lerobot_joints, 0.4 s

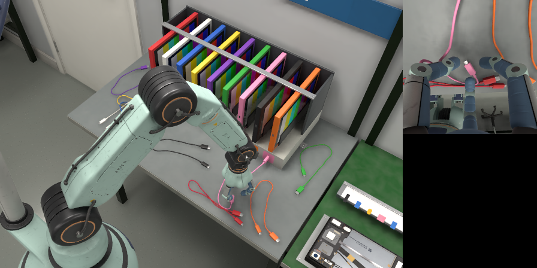R joints 24 36 110 7 27 93, 411 -196 37, 1 0 -100, -55 -84 0, 35, tips 0 -26 147, 22 13 146, -22 13 147. Torso joints 281. Base. Camera -185 -526 1205, 48 38 -79, 61 -79 -1
{"j1.pos": 24.2, "j2.pos": 35.7, "j3.pos": 109.8, "j4.pos": 6.7, "j5.pos": 27.2, "j6.pos": 93.2, "grip.pos": 25, "thumb_x.pos": 0.0, "thumb_y.pos": -25.8, "thumb_z.pos": 146.8, "index_x.pos": 21.9, "index_y.pos": 12.7, "index_z.pos": 146.5, "middle_x.pos": -22.3, "middle_y.pos": 13.1, "middle_z.pos": 146.8, "t1.pos": 280.8, "forward.pos": 0.0, "left.pos": 0.0, "turn_left.pos": 0.0}

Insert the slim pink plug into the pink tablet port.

{"j1.pos": 24.3, "j2.pos": 35.1, "j3.pos": 111.3, "j4.pos": 6.6, "j5.pos": 26.2, "j6.pos": 109.1, "grip.pos": 25, "thumb_x.pos": 0.0, "thumb_y.pos": -25.3, "thumb_z.pos": 146.6, "index_x.pos": 21.9, "index_y.pos": 12.9, "index_z.pos": 146.1, "middle_x.pos": -22.2, "middle_y.pos": 12.6, "middle_z.pos": 146.8, "t1.pos": 280.8, "forward.pos": 0.0, "left.pos": 0.0, "turn_left.pos": 0.0}
